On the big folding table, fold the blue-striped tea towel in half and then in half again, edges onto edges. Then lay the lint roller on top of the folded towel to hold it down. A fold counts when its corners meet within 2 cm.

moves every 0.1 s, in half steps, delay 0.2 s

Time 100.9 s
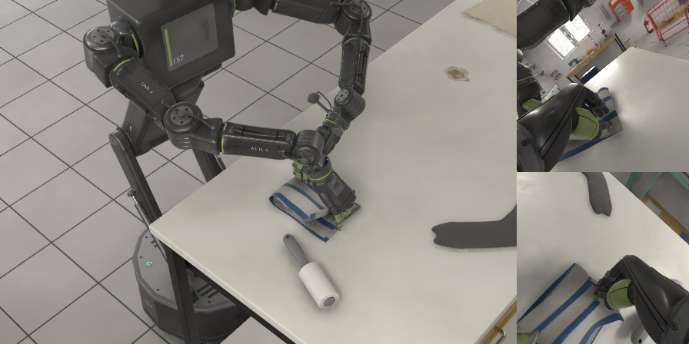C544 R523846572484595527579529445000t516536625i521550625m502549626r488547620l472586610e437788591 L506851610474593473564538567015t515468625i521438626m504438626r488437622l472435609e545796709

R496496499500500500500
hold
hold
R492504499495504496500e481502487 Lt502508501
R489512500491506490500e467510473
R487516500490508488500
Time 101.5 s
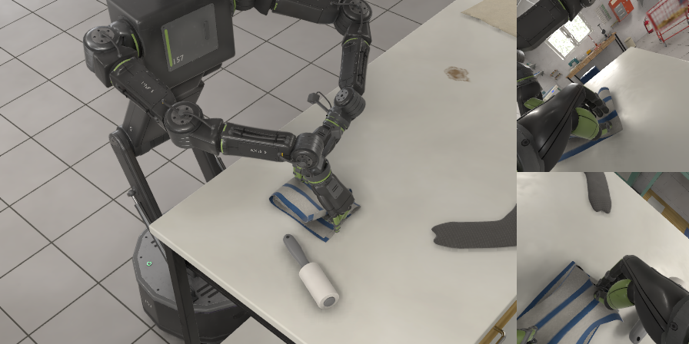C544 R522846571483594529578531446000t516536625i521550625m502549625r488547620l472586610e437788591 L506851610474593473564538567015t515468625i521438626m504438626r488437622l472435609e545796709

R489514502492508486500
R492508504495504492500 Lt502508502
hold
hold
hold
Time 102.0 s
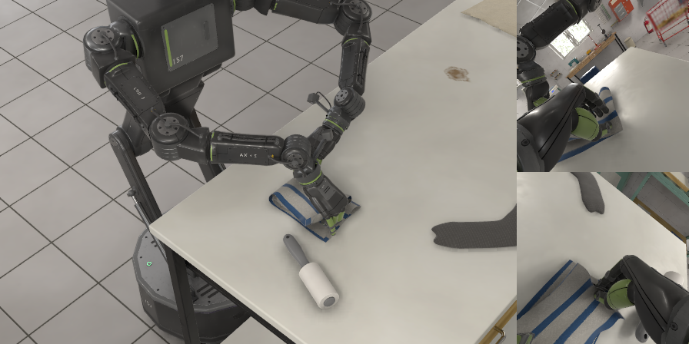C544 R520850571493597522577519440000t516536625i521550625m502549625r488547620l472586610e428791585 L505851610474593473564538567015t515469624i521438626m504438626r488437622l472435609e545796709

R502494501500498500500
R508492503501498503500
R511490504500496504500
R513492505500496506500
R511492504500496506500
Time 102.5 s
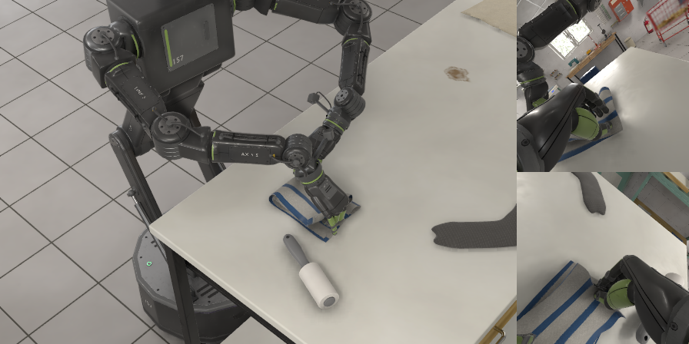C544 R521849572492597523578520440000t516536625i521550625m502549625r488547620l472586610e430791586 L506851610474593473564538567015t515468624i521438626m504438626r488437622l472435609e545796709

R511490504t504538481
R507494498496498499500t502526488i499490495m502498497r499505501l500498500
R504498495494500493500t500501497i500510500m502514500r498516502l500496500
R503500492491500488500t499482500i500524500m501521500r499527502l500498500
R504500489488500485500t499477501i499523500m501520500r500525502l500496499
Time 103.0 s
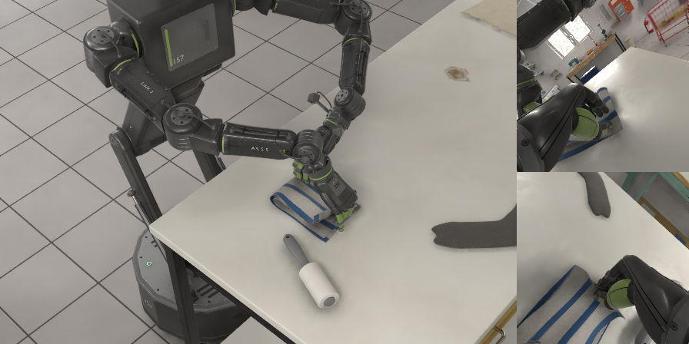C544 R525848572488597522579523443000t516536625i521550626m502550626r488548620l472585610e436789590 L506851610474593473564538567015t515468624i521438626m504438626r488437622l472435609e545796709

R507502488489500483500t499481501i500518500m501515500r501513500
R512504485487500483500t500493500m501508500r501506499
R513504483487500483500t500499500i500502500 Lt501508501
R513502483488500481500
R511500481486502480500i500499500
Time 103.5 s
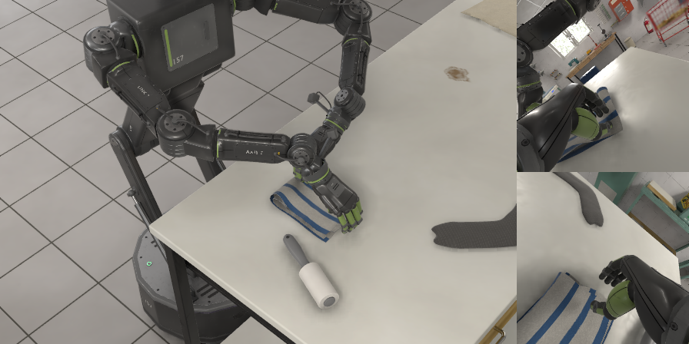C544 R528849569501599512581506442045t515516624i521577626m504576625r488576622l472579609e431792587 L506851610474593473564538567015t516468625i521438626m504438626r488437622l472435609e545796709

R512500479486502480500
R513500481485500482500
R512496485487500484500 Lt501507502
R506484489493500489500e499494497
R500472494
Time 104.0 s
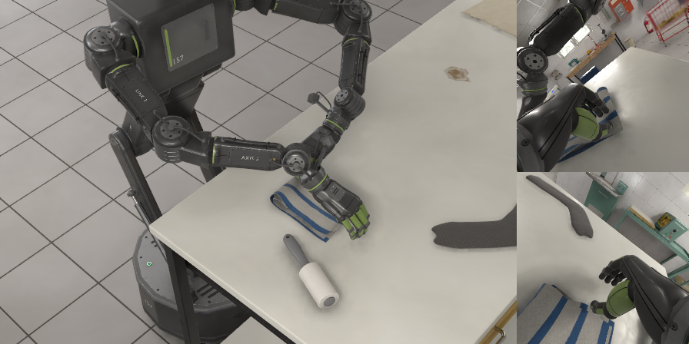C544 R533850563518598499580485442045t515517625i521577626m504577625r488578621l472579609e429795586 L506851610474593473564538567016t516469624i521438626m504438626r488437622l472435609e545796709

R496458492 Lt500507501
R488454491
R471460485498502499500 Lt500507501
R458472482499506497500
R448484479499506497500
